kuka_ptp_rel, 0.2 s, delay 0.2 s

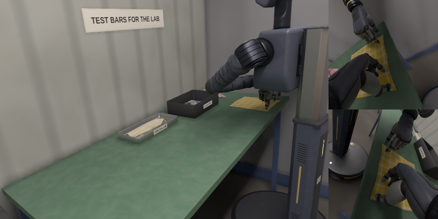R joints 51 101 -94 109 132 -50 -109, 256 -422 26, 0 0 -100, 6 100 0, 21, tips 15 22 124, 15 71 125, 6 44 74, -10 40 66, -21 39 60. L joints 56 -10 -104 105 27 -69 55, 223 -236 27, 0 0 -100, -36 93 0, 20, tips 15 -22 124, 15 -71 125, 6 -43 74, -10 -40 66, -21 -39 59. Torso joints 725. Base. Camera -492 1146 530, 75 -58 -31, -63 -77 -9

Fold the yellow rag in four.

R: PTP_REL {A1 -0.07, A2 -0.58, A3 -0.41, A4 -0.84, A5 0.71, A6 0.12, A7 -0.70}
R: GRIP(20.9)
L: PTP_REL {A1 -1.86, A2 0.26, A3 1.11, A4 -0.49, A5 -0.74, A6 -0.47, A7 -1.91}
L: GRIP(19.6)
SET_torso({t1 -1.8})
